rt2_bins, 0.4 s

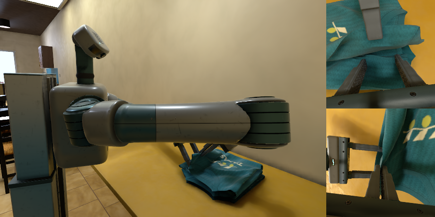R 564 -77 935, -24 60 -77, 29 -71 -64, 4. L 551 -44 861, 25 -56 -79, -92 -40 0, 70. Base. Camera 109 -759 1293, 33 93 -18, 94 -33 3

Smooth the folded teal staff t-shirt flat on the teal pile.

0 128 128 128 128 128 128 243 130 123 128 128 129 132 116 128 128 128
